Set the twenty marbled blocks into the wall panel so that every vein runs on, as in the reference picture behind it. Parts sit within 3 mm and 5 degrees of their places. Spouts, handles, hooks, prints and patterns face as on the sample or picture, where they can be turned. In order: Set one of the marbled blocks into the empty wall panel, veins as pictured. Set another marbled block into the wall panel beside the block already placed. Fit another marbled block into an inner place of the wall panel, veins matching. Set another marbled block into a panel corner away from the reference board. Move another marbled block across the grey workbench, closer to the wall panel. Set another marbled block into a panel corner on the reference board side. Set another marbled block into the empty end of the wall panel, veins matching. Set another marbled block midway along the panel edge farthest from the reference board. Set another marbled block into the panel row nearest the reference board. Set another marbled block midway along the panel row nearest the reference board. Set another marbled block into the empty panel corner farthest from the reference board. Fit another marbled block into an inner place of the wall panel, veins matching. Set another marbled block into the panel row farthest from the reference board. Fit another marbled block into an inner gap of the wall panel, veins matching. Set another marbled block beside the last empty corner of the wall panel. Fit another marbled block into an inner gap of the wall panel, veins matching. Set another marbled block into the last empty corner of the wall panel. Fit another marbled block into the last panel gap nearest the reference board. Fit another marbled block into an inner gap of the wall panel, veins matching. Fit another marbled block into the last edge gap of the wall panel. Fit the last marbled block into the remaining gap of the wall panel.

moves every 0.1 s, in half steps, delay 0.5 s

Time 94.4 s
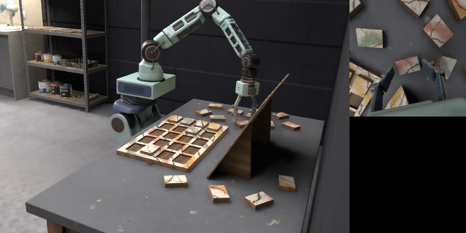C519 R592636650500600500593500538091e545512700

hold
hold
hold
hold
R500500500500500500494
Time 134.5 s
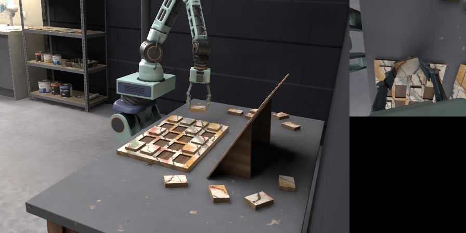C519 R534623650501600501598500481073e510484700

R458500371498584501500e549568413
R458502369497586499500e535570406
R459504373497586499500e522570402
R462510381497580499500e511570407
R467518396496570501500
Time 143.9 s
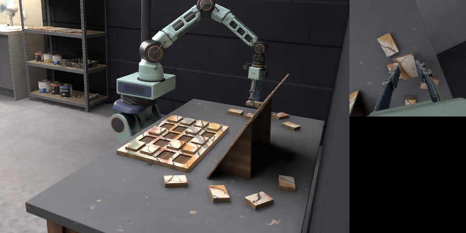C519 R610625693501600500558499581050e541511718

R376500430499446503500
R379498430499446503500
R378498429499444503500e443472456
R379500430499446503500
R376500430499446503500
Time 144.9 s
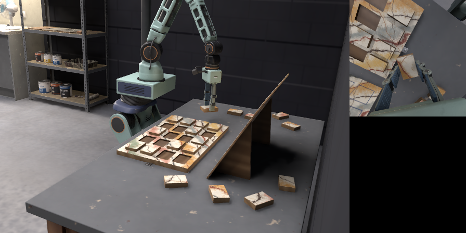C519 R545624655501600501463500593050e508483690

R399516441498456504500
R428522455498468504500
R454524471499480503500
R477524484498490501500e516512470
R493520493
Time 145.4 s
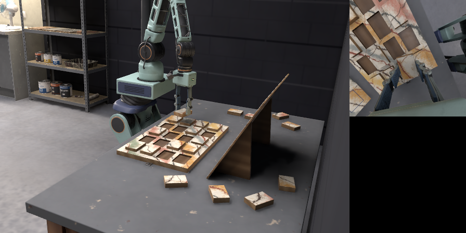C519 R516624638501600501425501566050e494480680

R499512498
R500506500
hold
hold
hold
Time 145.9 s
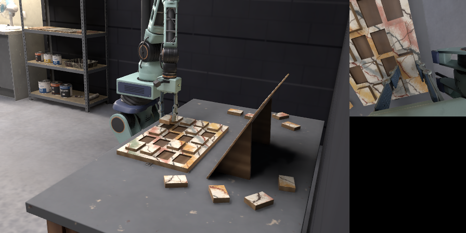C519 R498630628500600500410500544050e493483669

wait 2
R498504497
R495508496
R496512498
R497514499
R497514499
R499512498
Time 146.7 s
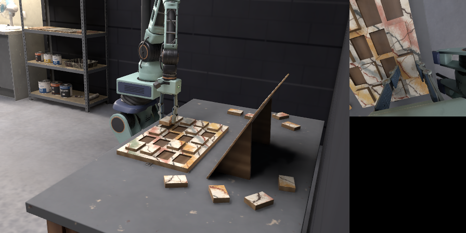C519 R499631628500600500410500544050e494483668

R500510500
R500510500
R500508500
R500508500e494504492
Re492500496
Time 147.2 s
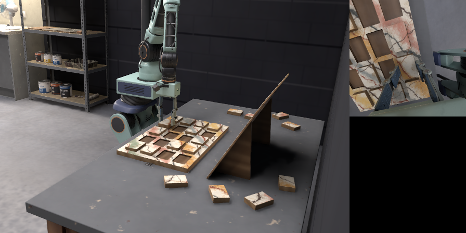C519 R498635627500600500410500544050e495485664

hold
hold
hold
R500500500500500500510
R500498500500500500508
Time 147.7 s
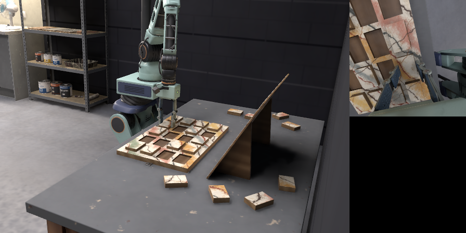C519 R498637627500600500410500544050e495486661

R500494500
R500488500
R500476500
R501466502498500501509
R509462506498504501500
R520466515500510500500
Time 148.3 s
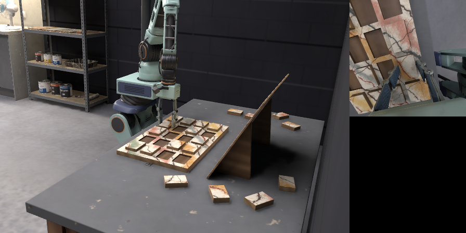C519 R498637627500600500410500544056e494486661

R544474533500522500500
R568482550500534500500
R590488564500544500500
R604494577502552499500
R607500582502556499500
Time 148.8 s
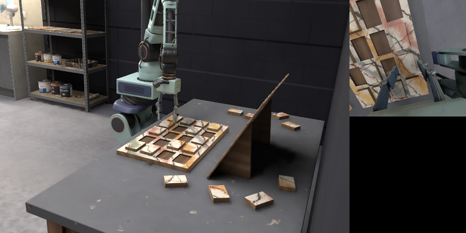C519 R498631627500600499410500544064e492482669

R610500582502556499500
R613500583501556497500
R611500584501556497500
R610500582501556497500
R613500583502556496500
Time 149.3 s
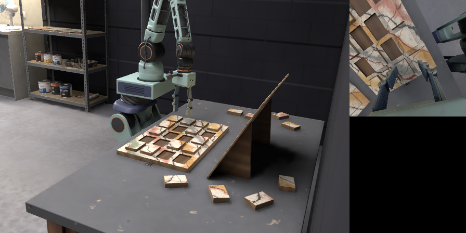C519 R518625642499600499430500572067e495480682

R614502584502556496500
R613506583501556497500e559530557
R609510581501556497500e562538562
R608516579502554496500
R596520570502548496500
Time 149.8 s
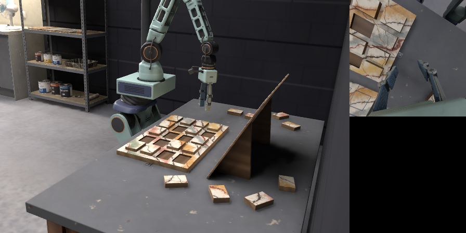C519 R547625664499600499475501597067e507483693

R581524558501540497500
R554522540502528499500
R532520522502516499500
R513512508501506497500
R504506502501502497500
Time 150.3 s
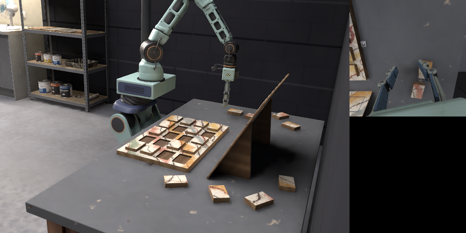C519 R573626685499600499522501598067e522492708

hold
hold
R499500498
hold
hold
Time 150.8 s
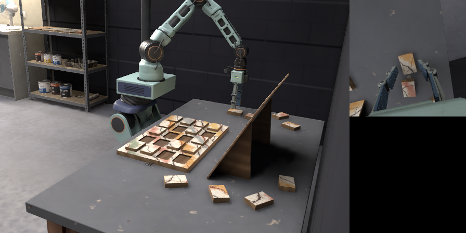C519 R589632697499600499547501588067e531500716

hold
R500508500
R499518498
R501526497
R501528497
R500524500
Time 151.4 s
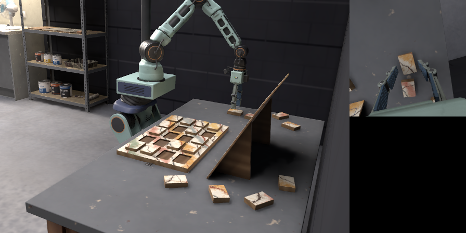C519 R589632697500600500548500588067e531500715

R500516500
R500508500502498499500
R500502500502498499478
R500500500500500500500
R498500501
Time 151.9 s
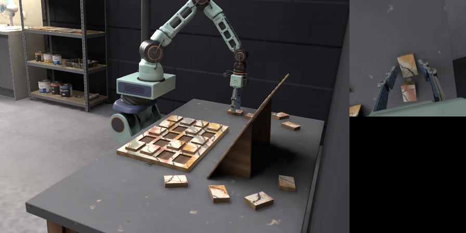C519 R589638696500600500548500588067e534502715

hold
hold
hold
R500500500500500500495
R500494500
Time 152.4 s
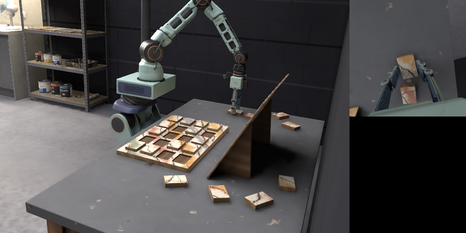C519 R589639696500600500547500588050e535503714

R500484500
R500466500
R498452497500498500500
R490448482500492500500
R479454466501486502500
R461464440501474502500e467468467
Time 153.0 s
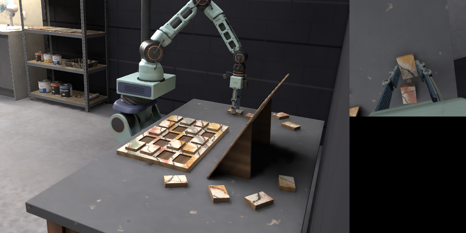C519 R589639696500600500547500588050e535503714

R442474416500464500500
R429484396498456501500
R423492388499450503500
R423498385499448503500
R421500385498448501500
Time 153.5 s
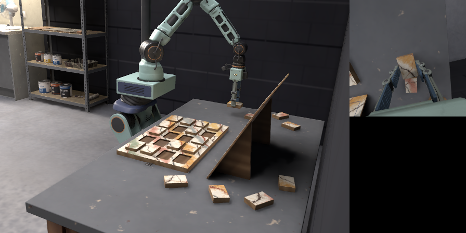C519 R587627693500600500542499591050e528496711

R420500383498448501500
R420500383499448503500e478496440
R421500385500448500500e479500441
R422500386500448500500
R421500385498448501500
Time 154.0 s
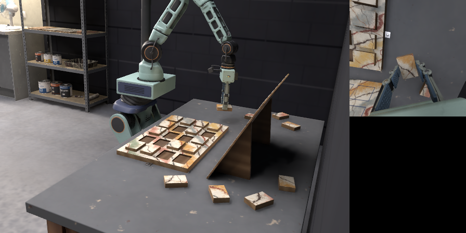C519 R566624662500600501497499600050e519488695

R420500383498448501500
R420502383498448501500
R421504385498448501500
R426510393498452501500
R435514406498458501500
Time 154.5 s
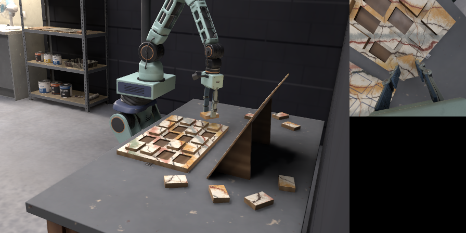C519 R545623631500600501450499587050e511487677

R452520431499468498500e490522451
R469524456499480498500e497520463
R488522479498490501500e500514478
R495516493e502510489
R499510498
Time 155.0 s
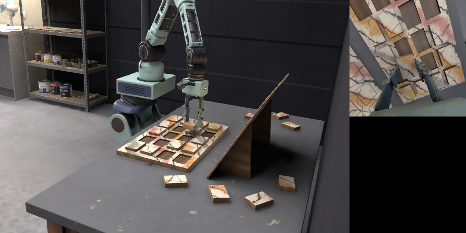C519 R525625600500600501417499555050e504491658

hold
R501502502
hold
hold
hold
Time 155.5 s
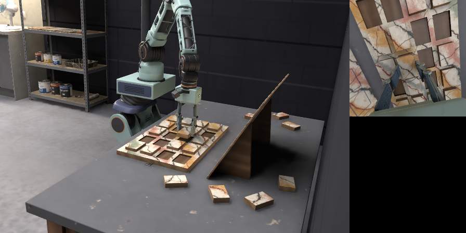C519 R519630591500600500410500544050e503496648

hold
R500504500499500498500
R500508500
R498512501
R498514501
R500514500
R500512500
